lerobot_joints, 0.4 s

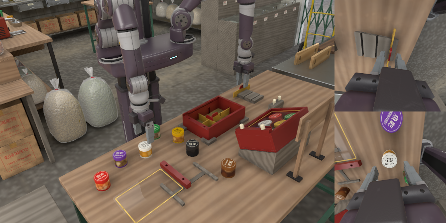R joints 7 35 31 104 -1 11 75, 392 -231 93, 0 0 -100, -99 -14 0, 74. L joints 49 38 33 106 4 3 -135, 261 421 64, 0 0 -100, -99 -14 0, 32. Torso joints 839. Base. Camera 1206 -576 731, -74 42 -52, 52 85 -7
{"right_j1.pos": 7.3, "right_j2.pos": 35.0, "right_j3.pos": 30.6, "right_j4.pos": 103.8, "right_j5.pos": -0.6, "right_j6.pos": 10.7, "right_j7.pos": 75.2, "right_grip.pos": 79, "left_j1.pos": 49.4, "left_j2.pos": 37.6, "left_j3.pos": 33.3, "left_j4.pos": 106.3, "left_j5.pos": 4.0, "left_j6.pos": 2.7, "left_j7.pos": -135.3, "left_grip.pos": 34, "t1.pos": 838.9, "forward.pos": 0.0, "left.pos": 0.0, "turn_left.pos": 0.0}

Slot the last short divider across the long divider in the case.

{"right_j1.pos": 7.3, "right_j2.pos": 35.0, "right_j3.pos": 30.6, "right_j4.pos": 103.8, "right_j5.pos": -0.6, "right_j6.pos": 10.7, "right_j7.pos": 75.2, "right_grip.pos": 79, "left_j1.pos": 49.4, "left_j2.pos": 39.5, "left_j3.pos": 34.5, "left_j4.pos": 104.4, "left_j5.pos": 4.8, "left_j6.pos": 1.8, "left_j7.pos": -135.9, "left_grip.pos": 34, "t1.pos": 838.9, "forward.pos": 0.0, "left.pos": 0.1, "turn_left.pos": 0.0}
